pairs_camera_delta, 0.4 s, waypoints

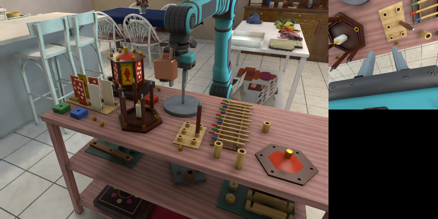R 50 -93 827, 0 86 51, 89 23 -39, 40. Camera 1336, 0 -86 -51

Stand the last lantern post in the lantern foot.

position x=+84 y=+33 z=-2 rotation rx=+0.1 ry=-5.1 rz=-2.9
